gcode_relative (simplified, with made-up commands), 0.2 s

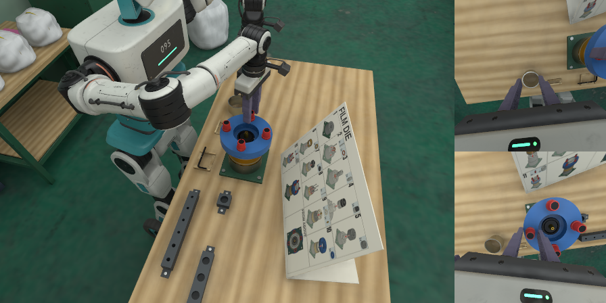R 417 19 179, 0 0 -100, -12 -99 0, 40. L 340 200 187, 0 0 -100, 19 -98 0, 46. Base. Camera 641 -592 824, -28 54 -79, 90 43 -3

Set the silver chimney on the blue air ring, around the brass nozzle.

T1 G91 G1 X0.4 Y0.2 Z16.6
T2 G91 G1 X-9.2 Y-2.2 Z-16.0 A0.0 B0.0 C3.0 S85.6
